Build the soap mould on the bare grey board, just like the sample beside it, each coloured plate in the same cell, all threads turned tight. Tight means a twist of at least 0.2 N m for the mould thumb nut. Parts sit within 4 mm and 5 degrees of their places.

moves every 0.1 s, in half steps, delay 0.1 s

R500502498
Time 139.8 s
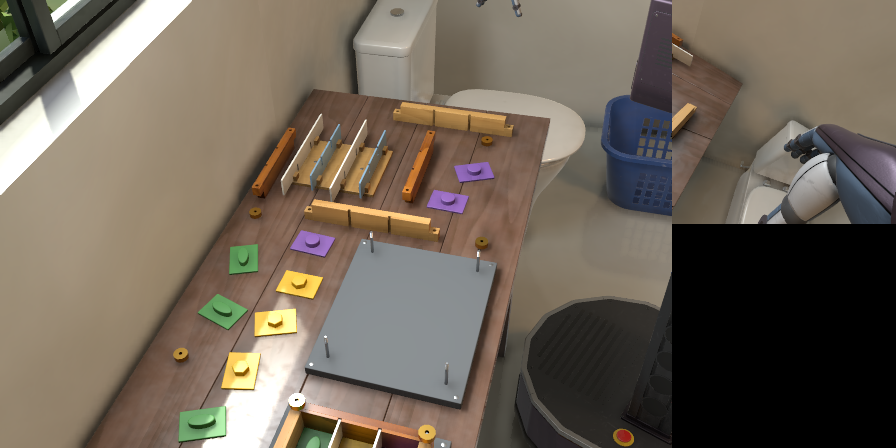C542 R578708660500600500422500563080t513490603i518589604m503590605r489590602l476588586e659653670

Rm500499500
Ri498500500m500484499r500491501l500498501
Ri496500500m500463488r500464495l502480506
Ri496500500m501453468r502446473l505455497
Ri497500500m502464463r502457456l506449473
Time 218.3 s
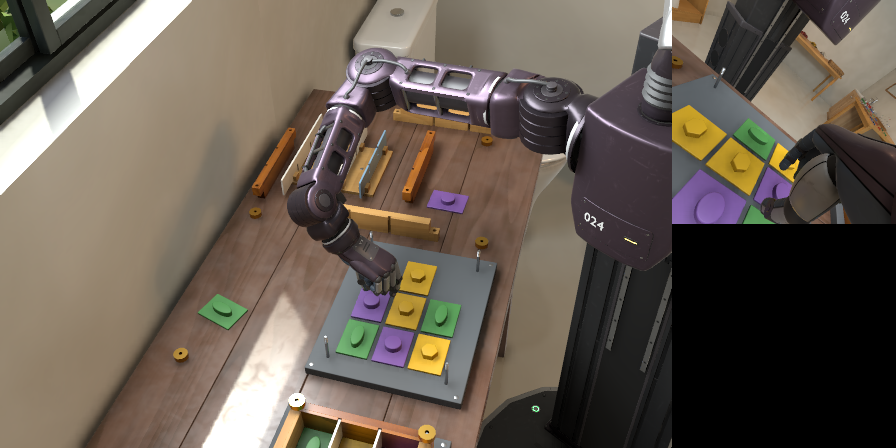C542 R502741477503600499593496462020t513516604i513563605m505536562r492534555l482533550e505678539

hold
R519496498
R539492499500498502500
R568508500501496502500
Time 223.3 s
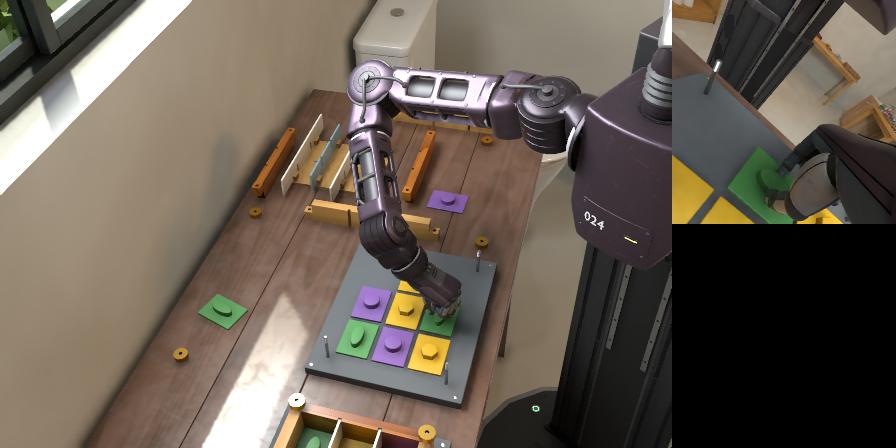C542 R529756477500600500595500469008t513524604i513552606m506537554r492534549l482534544e506683539

hold
R502498499r499501499l500501499
hold
hold
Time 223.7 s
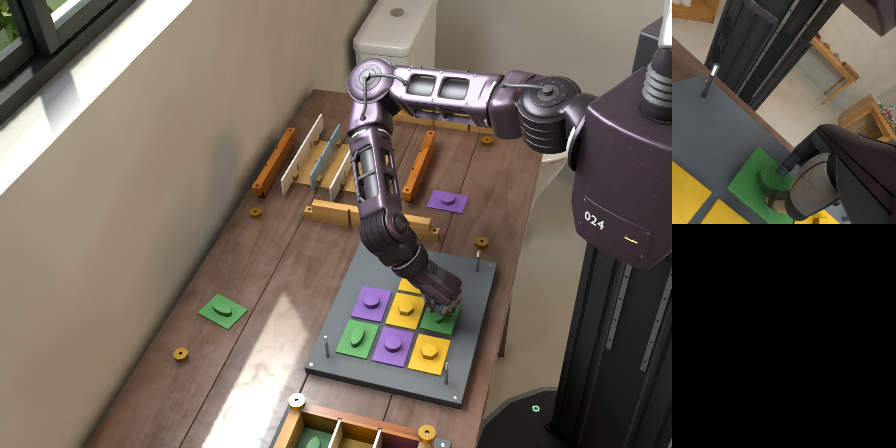C542 R529755477500600500595500468008t513524604i513552606m506538553r492535548l482534543e506682539

hold
R500506498500498500500
R502512499499496498500
R502512499
R502510499500498500500
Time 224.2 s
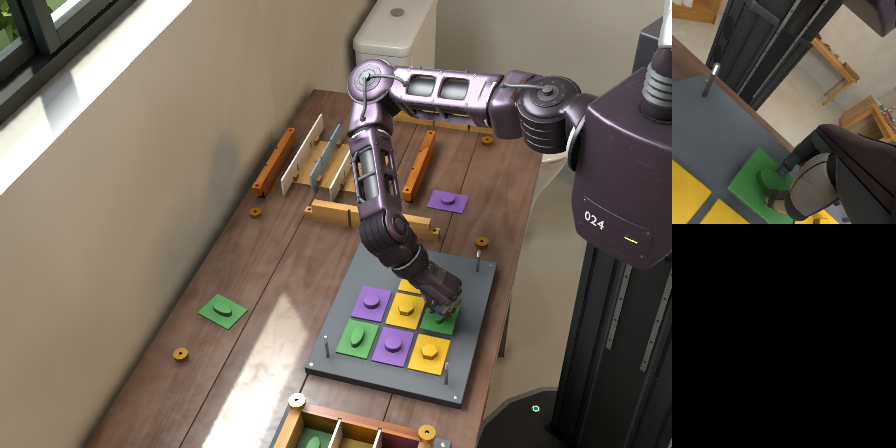C542 R529756477501600500595499469008t513524604i513552606m506538553r491535547l482535542e506683539

hold
hold
hold
Rt500509498i501492498r500501500
Rt500503499i500497499
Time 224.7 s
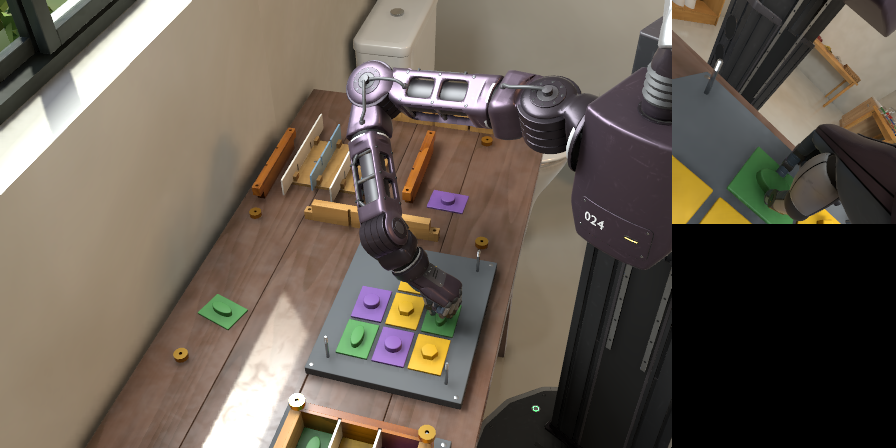C542 R529757477501600499595499470008t513524604i513552606m506538553r491535547l482535542e506683538

Rt500499500i500501500r500499500
Rt500496500i500503500r500499500
Rt501495500i500505500
Rt500491500i500510499m500500502r500499503l501498502
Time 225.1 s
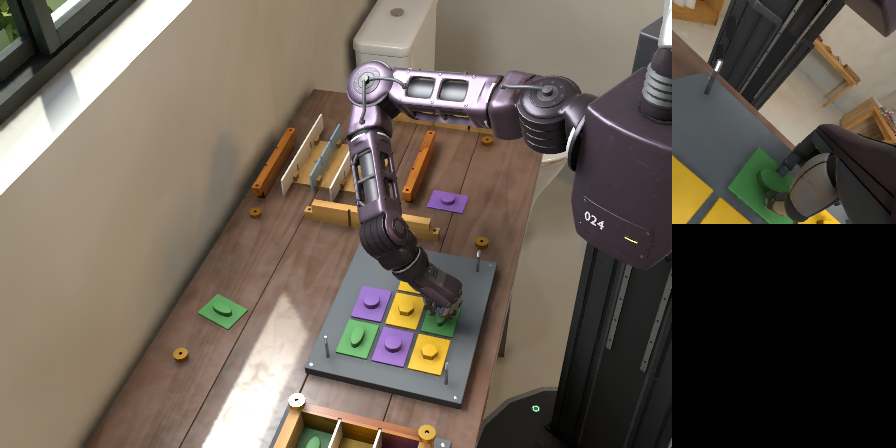C542 R529757477501600499595499470012t512521604i513554606m506538553r491535547l482535542e506683538

Rt500495500m500499506l500498504
Ri500505500m500498506r500499506
Rm500499506l500499505
hold
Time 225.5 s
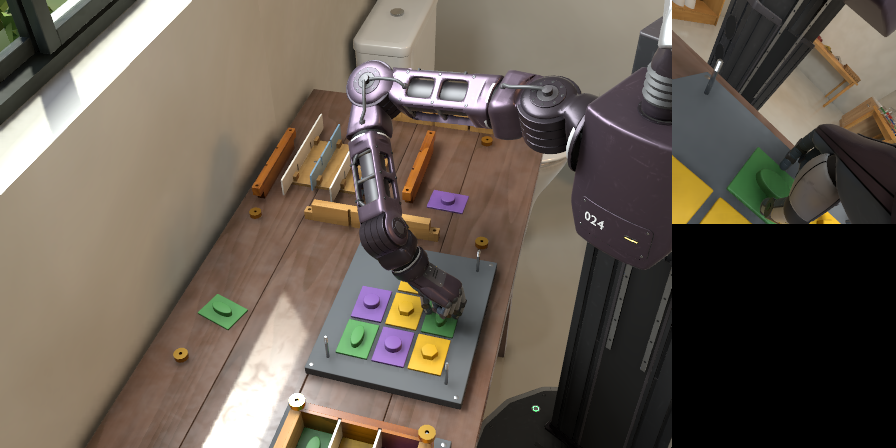C542 R529757477501600499595499470021t513516604i513563605m506536558r492534551l482533546e506683538

R500498498m500501503r500500502l501500503
R494474499r500500502
R480452497500502500500
R446456495500506500500
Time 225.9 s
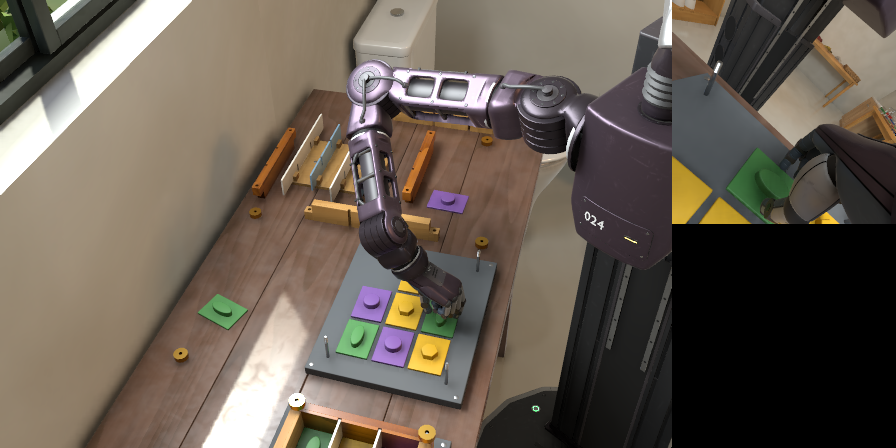C542 R529755477501600500595499470021t513516604i513563606m506537562r492533554l482533549e506683539

R409478494500512500500
R386496495500520500500
R377502497500528500500e492490490
R380506501500534500500
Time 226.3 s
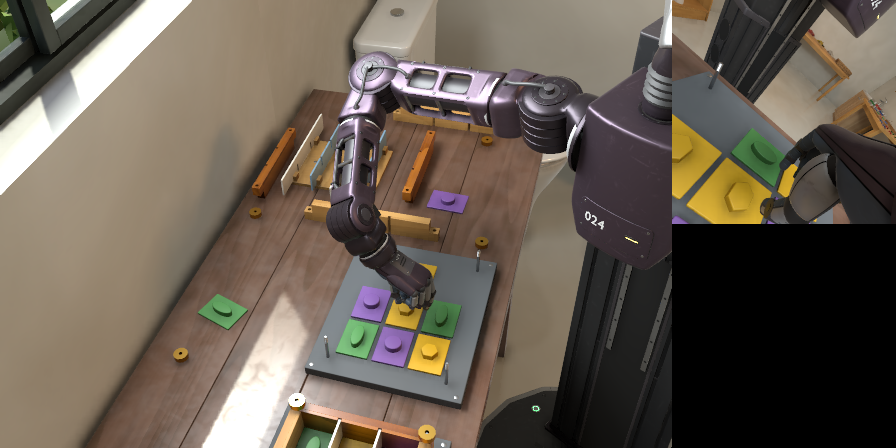C542 R510749476501600499592499460022t513516604i513563606m506537562r492534555l482533550e506680539

R380506503501540502500
R383506506501548502500
R380506510501554502500
R384506511500560502500
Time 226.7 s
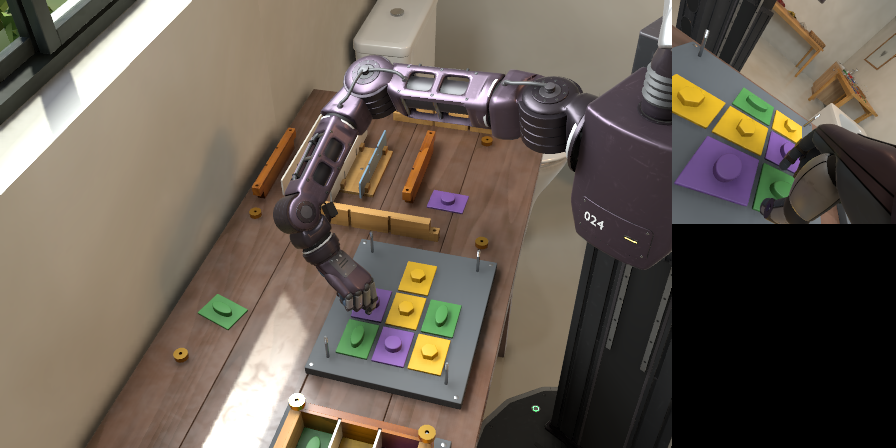C542 R489750477501600499580499439022t513516604i513563606m506537562r492534555l482533550e504680537

R390506512500562502500
R398506514502564500500
R405506516502564500500
R411504517501564502500e493500488
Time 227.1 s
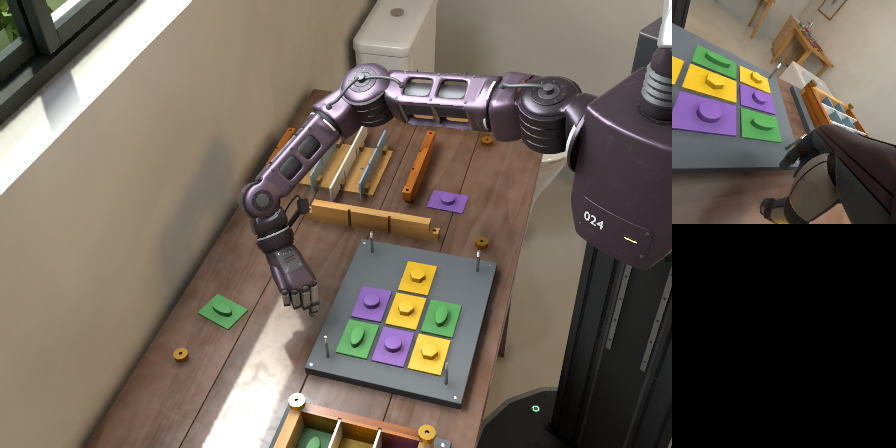C542 R467750480501600499548499413022t513516604i513563606m506537562r492534555l482533550e503682533

R418504517501562502500e491496485
R420504517501564502500
R424506516502564500500
R428506517500564500500
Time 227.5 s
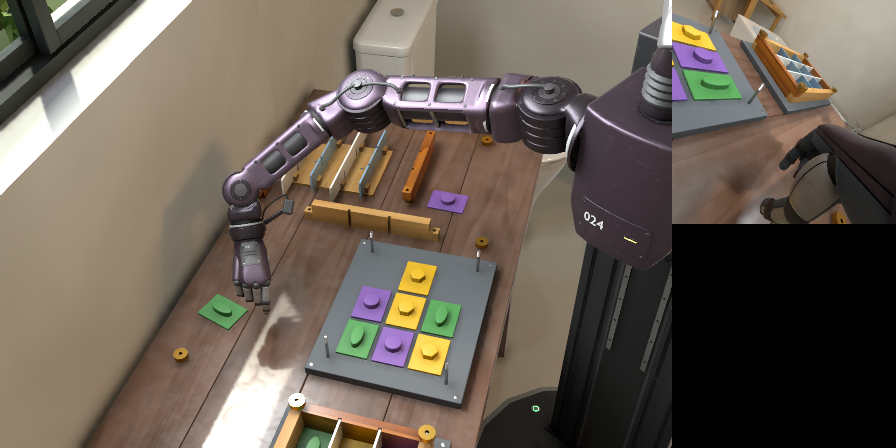C542 R447751484500600500502500400022t513516604i513563606m506537562r492534555l482533550e501683529

R432506518500564502500
R434508519501564502500
R438514518502560500500
R453530513502546500500
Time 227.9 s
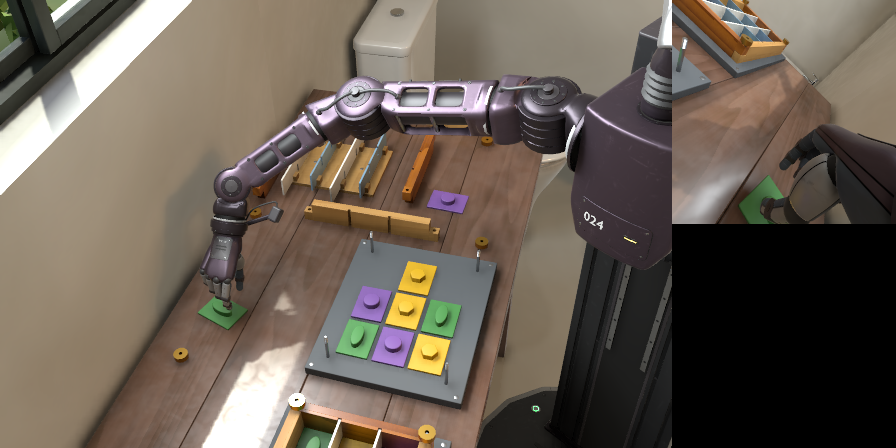C542 R435752487500600500464500407022t513516604i513563606m506537562r492534555l482533550e500684527

R473542508500530500500
R489534503500516502500
R498516501
hold
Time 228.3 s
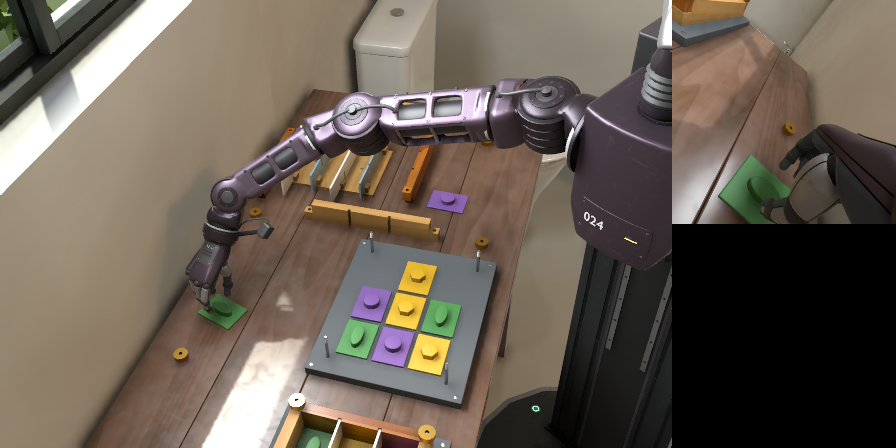C542 R428758490501600500443500418022t513516604i513563606m506537562r492534555l482533550e499689522

R502500499502500500500
hold
hold
R502502500
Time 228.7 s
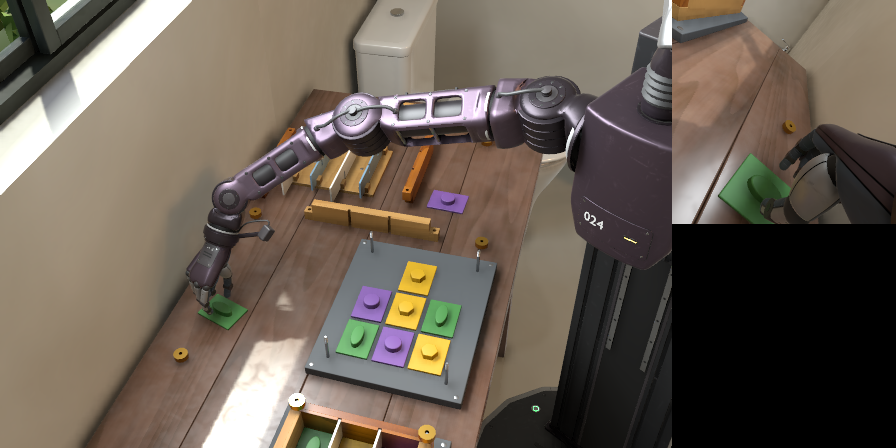C542 R428758490500600500442500418022t513516604i513563606m506537562r492534555l482533550e499689522

R504508501
R505518503
R503522503
R501520502
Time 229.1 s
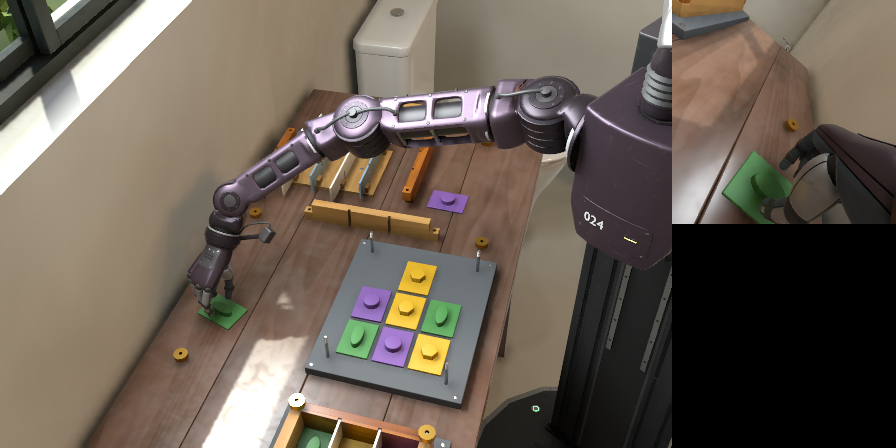C542 R428760490500600500442500418022t513516604i513563606m506537562r492534555l482533550e499690521

R502514500
hold
hold
hold
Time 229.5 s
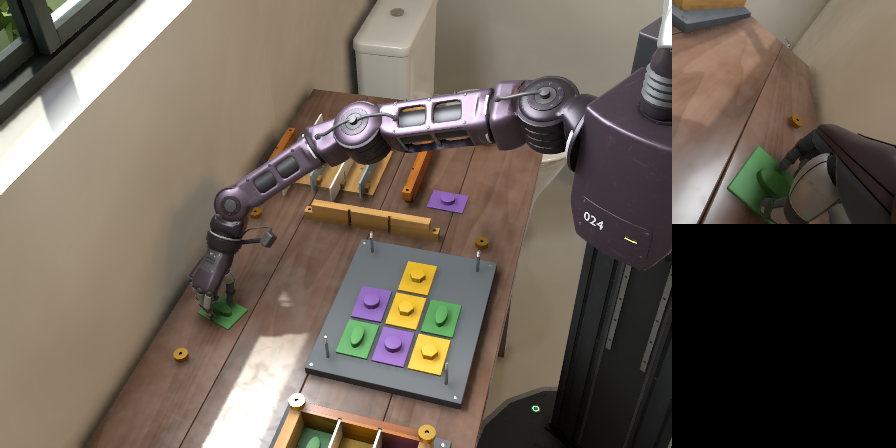C542 R428762490500600500443500418022t513516604i513563606m506537562r492534555l482533550e499692520

hold
hold
R502500500
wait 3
Rt500505500i500494500
hold
Rt500505500i500494500
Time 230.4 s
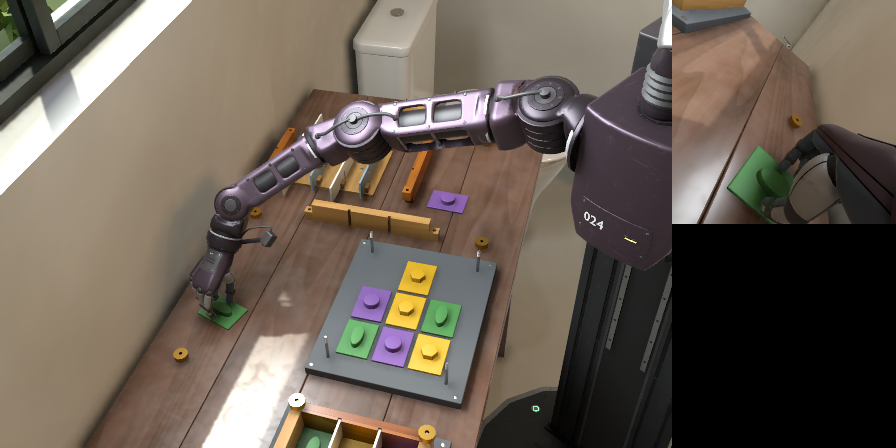C542 R428762490500600500443500418018t513518605i513560606m506537562r492534555l482533550e499692520

Rt500504500i500494500
Rt500504500i500494500
Rt500504500i501493500
Rt500504500i501493500
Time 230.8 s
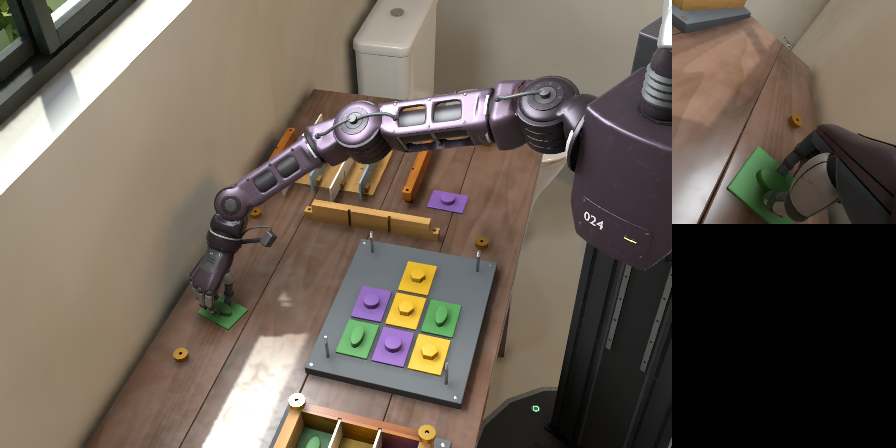C542 R428762490500600500443500418010t513523605i513553606m506537562r492534555l482533550e499692520

Rt500503499i501495498
Rt501508498i501492497m500500498r500500499l500500499
Rt501512497i502489496m500500497r500500497l500500498
Ri501490497
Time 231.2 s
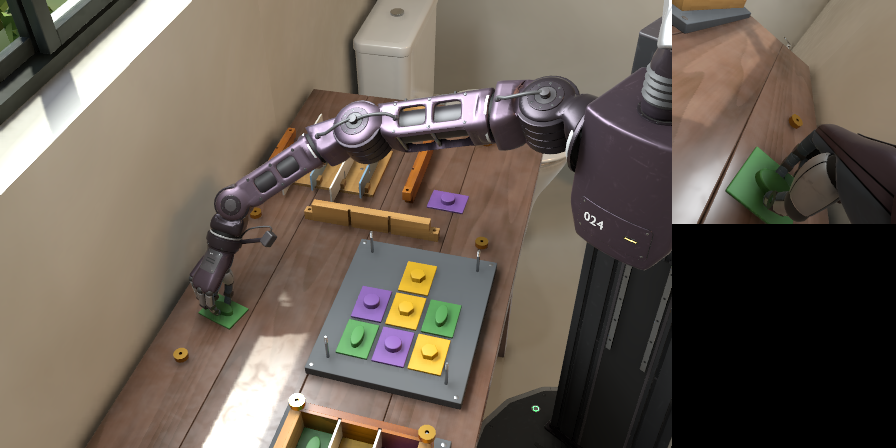C542 R428762490500600500443500418008t513523605i513551606m506537561r492534554l482533549e499692520

Rt501512497i501489497m500500497l501500498
Ri501489496m500500497r500500498l501501498
Rr500500498
Rm500500497r500500498l500500498
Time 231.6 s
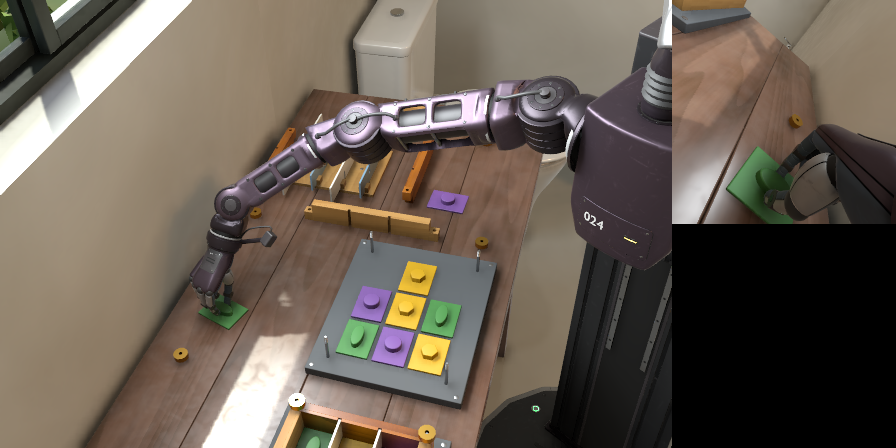C542 R428762490500600500443500418008t513523605i513551606m506537557r492534551l483534546e499692520

R502496500
R502480500t501511497m500500498r500500498l500500498
R502456500m500500498r500501498
R502426500
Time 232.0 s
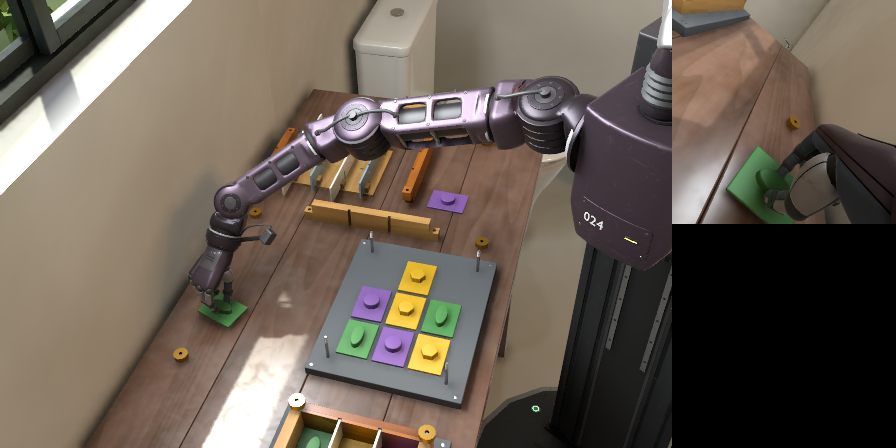C542 R428760490500600500443500418008t513523605i513551605m506537555r492533549l482533545e499691521

R502406499
R502404499m500501498r500501499l500501499
R502420500
R502454500
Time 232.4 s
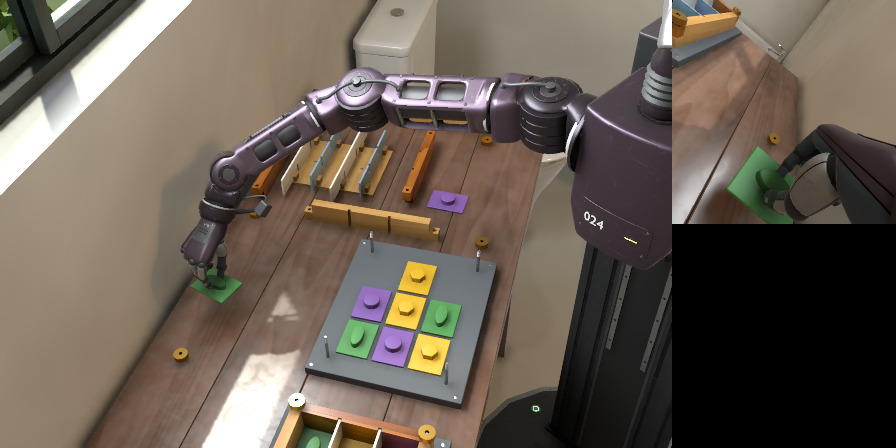C542 R428742490500600500442500418008t513523605i513551605m506538553r492535548l482534544e500681529

hold
Rr500501499
hold
R502500499
hold
B500500499
B499501494
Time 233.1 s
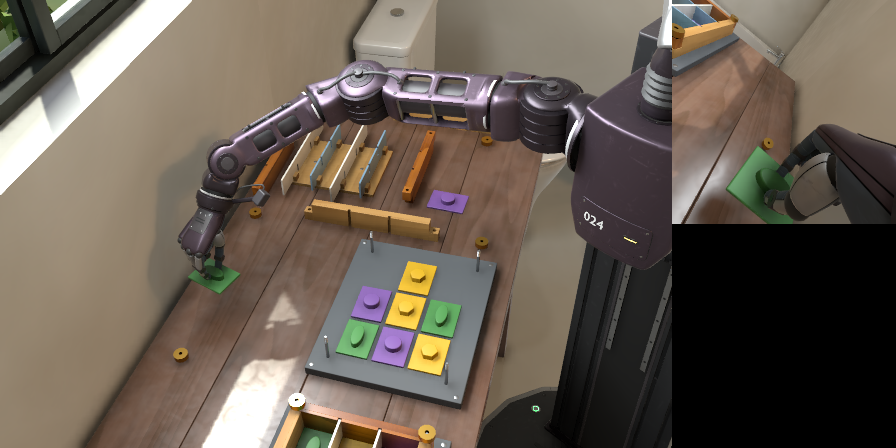C542 R428738490500600500442500418008t513523605i513551605m506538552r492536547l482535543e501678530

B496502484
B492503472
B489504460
B487506449
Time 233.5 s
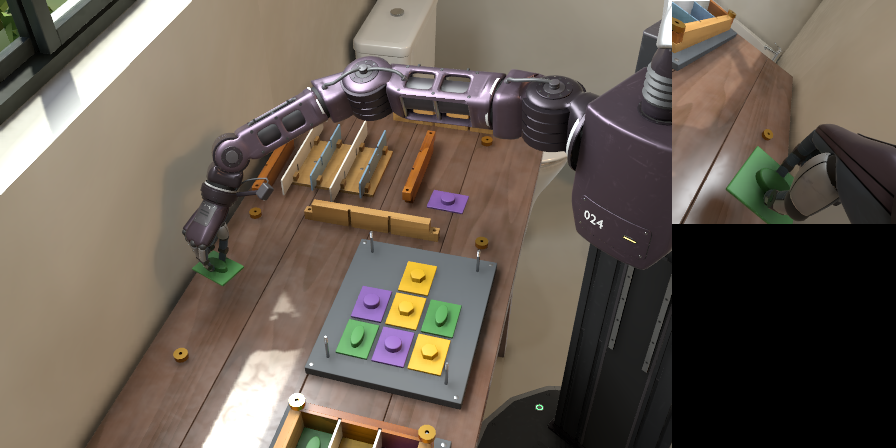C542 R430739498500600501439501421008t513523605i513551605m506538552r492536547l482535543e505678535

B485507440
B482508432
B480509425
B480509422
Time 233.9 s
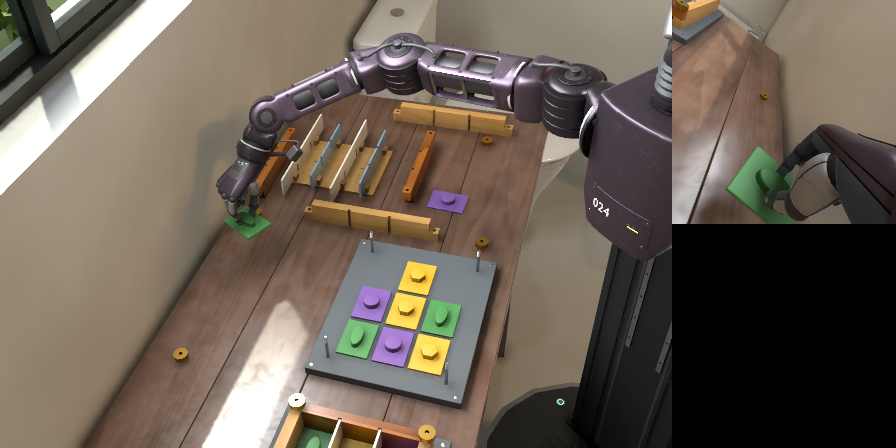C542 R442739530500600501427501432008t513523605i513551605m506538552r492536547l482535543e522678554

B479510419
B479510418
B479510418
B481509422
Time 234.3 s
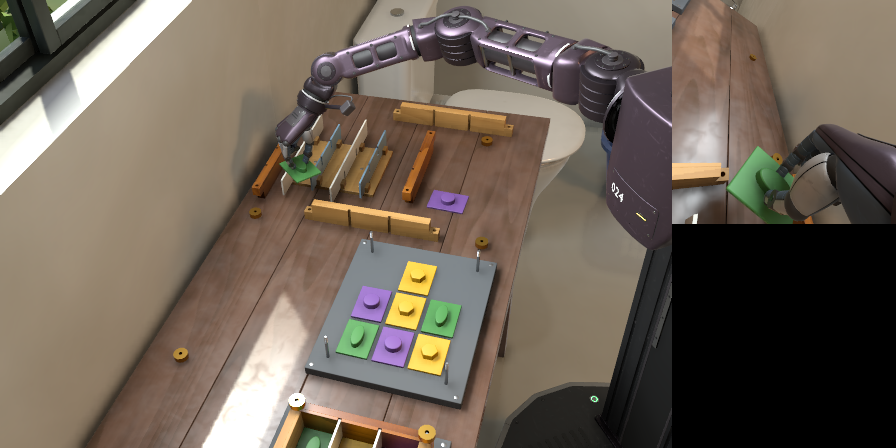C542 R472738575500600500412500453008t513523605i513551605m506538552r492536547l482535543e558678579

B481509426
B483508433
B485506443
B487505452
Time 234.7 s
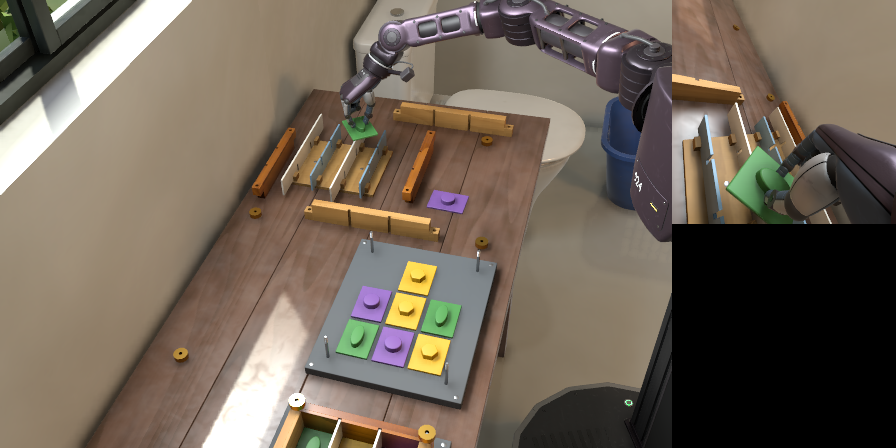C542 R499738601500600500405500470008t513523605i513551605m506538552r492536547l482535543e581678588

B490504462
B493503473
B497502486
hold
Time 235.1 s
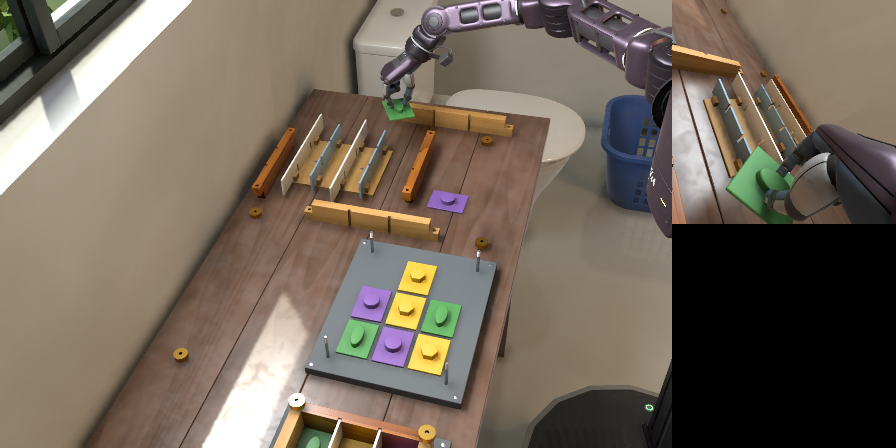C542 R519738615500600500402500482008t513523605i513551605m506538552r492536547l482535543e598678593

hold
hold
hold
hold
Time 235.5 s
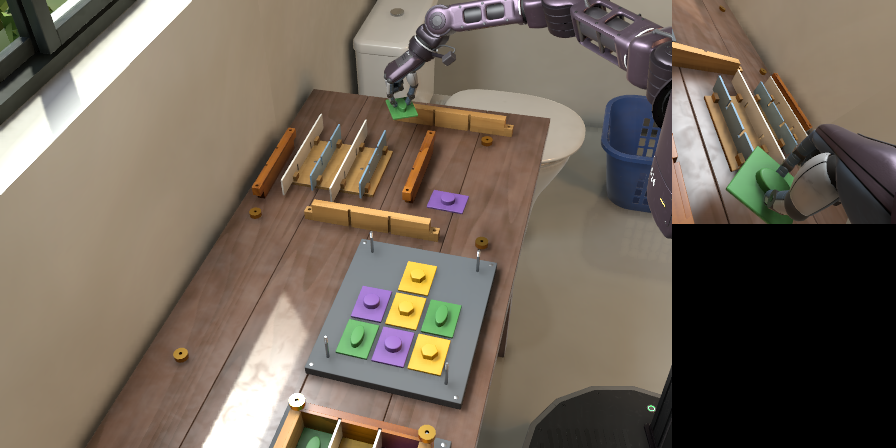C542 R519738615500600500402500482008t513523605i513551605m506538552r492536547l482535543e599678593

hold
hold
R501478496
R501458488500502500500
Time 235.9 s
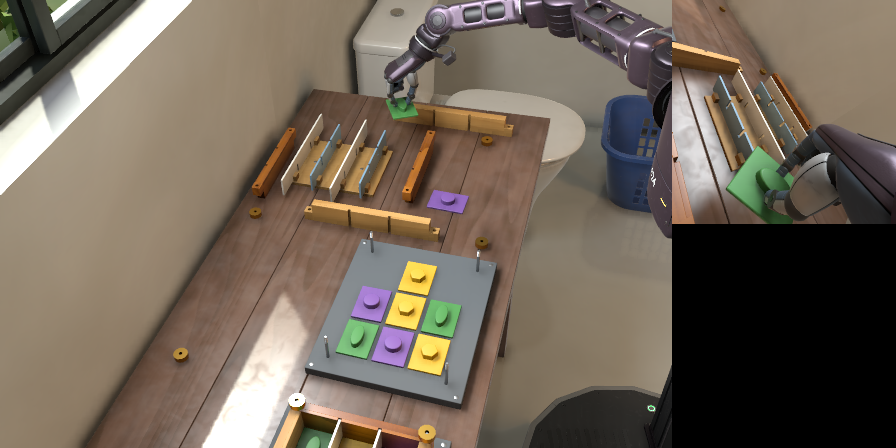C542 R519738615500600500402500482008t513523605i513551605m506538552r492536547l482535543e599678593

R495458452500506500500
R491478411500510500500
R487494384500514500500
R487502377500516500500
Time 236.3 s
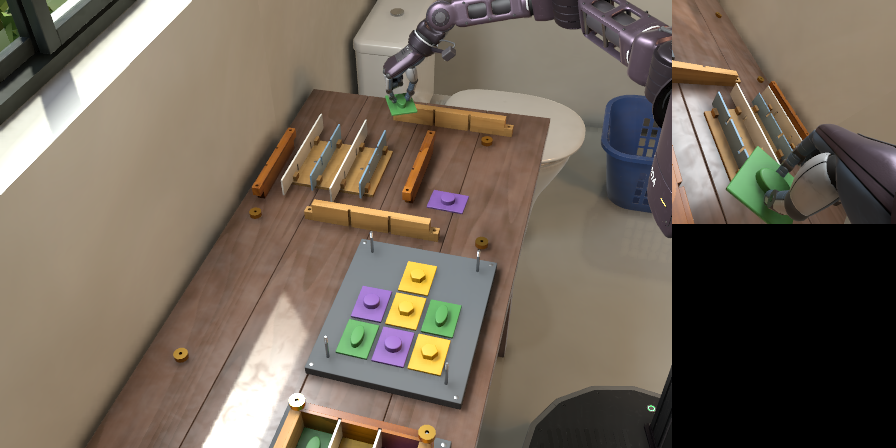C542 R518732604500600501401501487008t513523605i513551605m506538552r492536547l482535543e604674595

R485504375500516500500
R485504377498516500500e478486490
R485504377498516500500e466486488
R485506375498518500500e455488483
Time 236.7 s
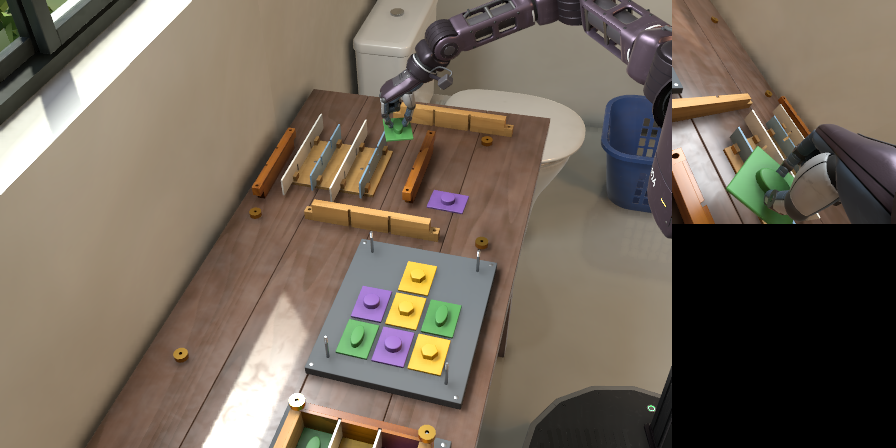C542 R515732583501600501400501496008t513523605i513551605m506538552r492536547l482535543e602673594

R485506375500518500500e444494476
R485504377500516500500e439492471
R485506377500516500500
R487506377498516500500
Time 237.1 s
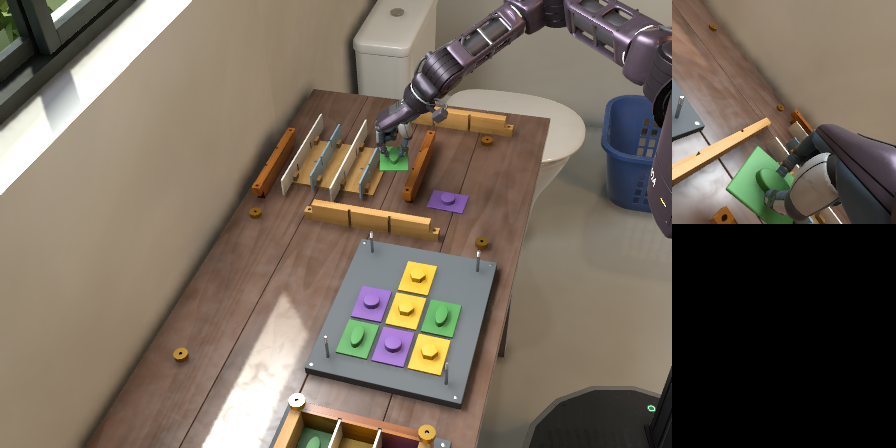C542 R512733559501600501400501508008t513523605i513551605m506538552r492536547l482535543e591671589

R487504377498516500500
R487504377500516500500
R485504377500518500500e418498424
R487508377500516500500e420496414
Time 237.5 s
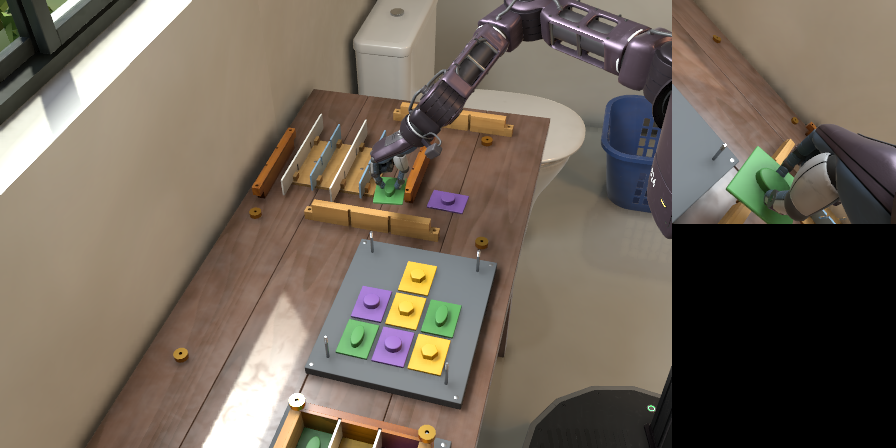C542 R508734532501600500402501520008t513523605i513551605m506538552r492536547l482535543e572672575

R488520382500516500500e426496408
R489538392500514500500e434488401
R493566426500510502500e452500420
R497584462
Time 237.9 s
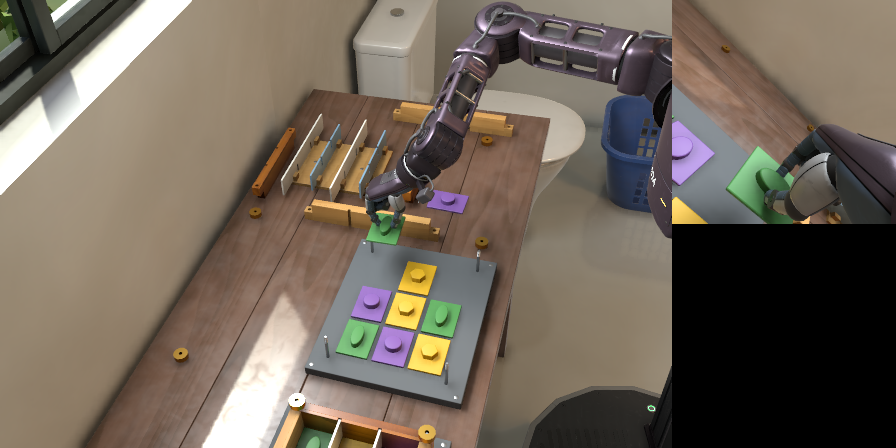C542 R506737512501600500404501529008t513523605i513551605m506538552r492536547l482535543e560672560

R501582488
R503562497
R502536499e498512493
R501522496500500500500
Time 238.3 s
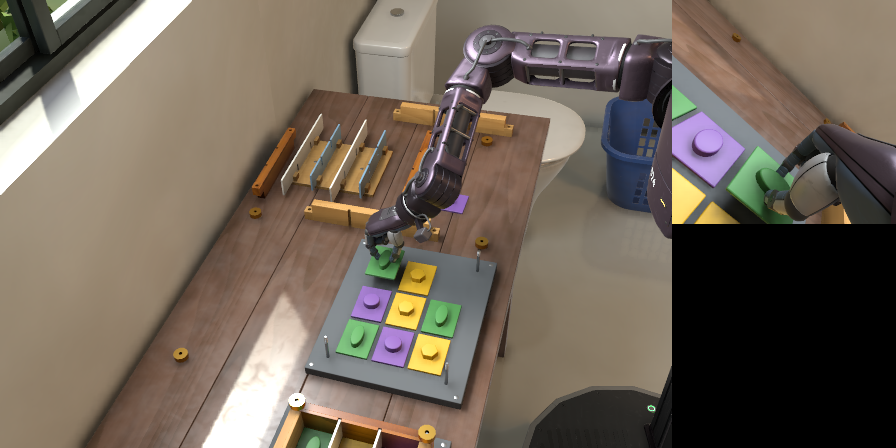C542 R505752507500600500405500531008t513523605i513551605m506538552r492536547l482535543e557679553

R500512498
R502508499
R502504500
hold
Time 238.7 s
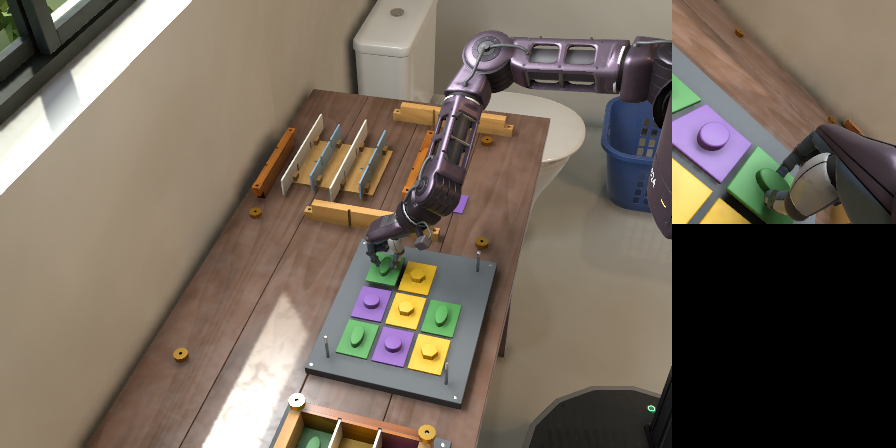C542 R505755507501600500405501531008t513523605i513551605m506538552r492536547l482535543e556680552

hold
hold
R498508500500502498500
R496512501
R498514500500502498500
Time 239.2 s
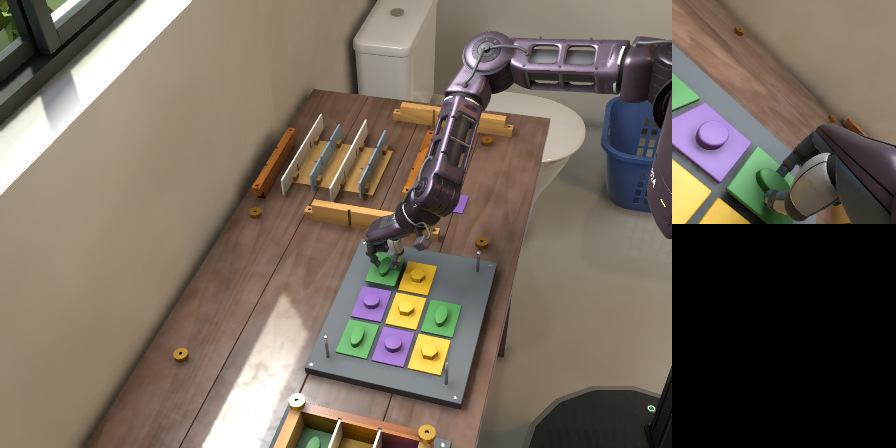C542 R505756507501600500405501532008t513523605i513551605m506538552r492536547l482535543e556681552

R500510498
hold
R500502498500500500500i502490497
hold
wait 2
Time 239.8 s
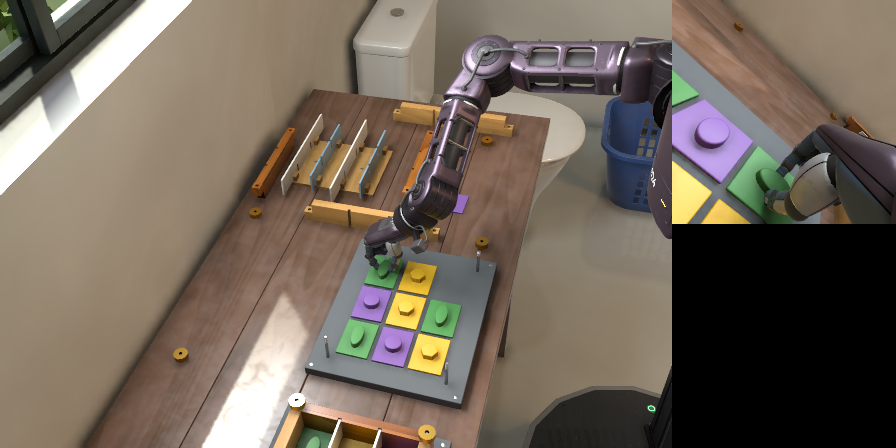C542 R504758507502600500405502532009t513523605i513552606m506538552r492536547l482535543e556682551

Rt501509498i500492498
Rt500503499i500497499
Rt500499500i500501500
Rt500497500i500503500
Rt500495500i500505500
Rt500486500i500516500m500499504r500500503l500500501
Rt500490500i500513500m500499505r500499503l500499504
Rt500494500i500510500r500498506
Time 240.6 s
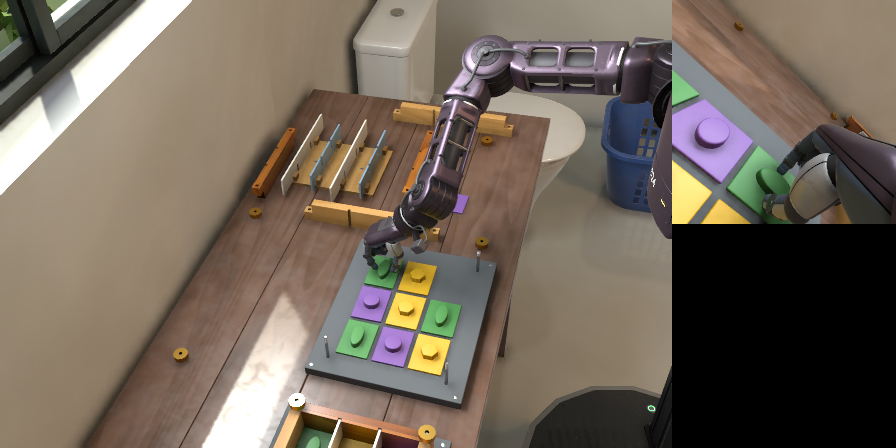C542 R504758507502600500405502532018t513517605i513558606m506538553r492536548l482535543e556682551

Ri500504499m499500505r500499503l500499502
Ri500501500m499500505r500500503l500500501
R502496499i500499500r500500502l500500501
R504476501
